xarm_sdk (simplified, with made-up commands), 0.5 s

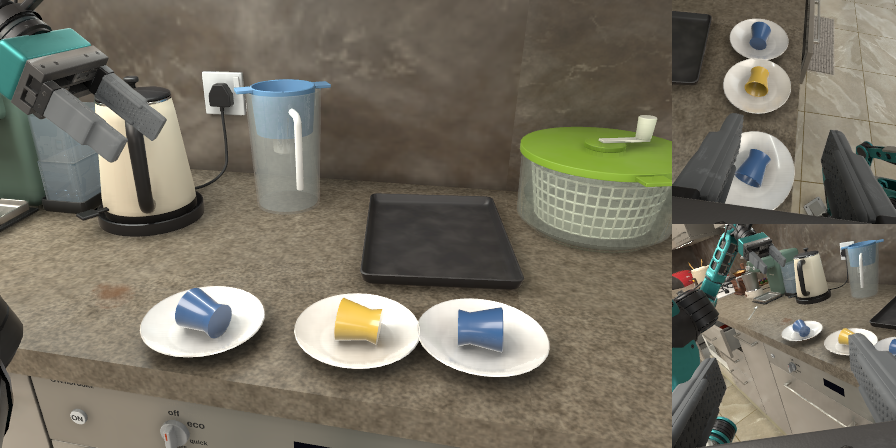R 377 -64 1172, -29 96 -7, 96 28 -4, 94. L 196 453 1173, 64 -47 -61, -60 -80 -1, 61. Camera 179 -118 1318, 35 84 -42, 92 -39 -1
right.set_servo_cartesian([377.3, -63.7, 1172.0, -147.3, -85.3, 74.0])
right.set_gripper_position(850)
left.set_servo_cartesian([195.9, 453.2, 1172.8, -178.7, -52.3, -37.9])
left.set_gripper_position(552)

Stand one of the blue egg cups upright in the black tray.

right.set_servo_cartesian([377.3, -63.7, 1172.0, -147.3, -85.3, 73.9])
left.set_servo_cartesian([213.7, 471.2, 1070.3, -177.8, -42.2, -47.7])
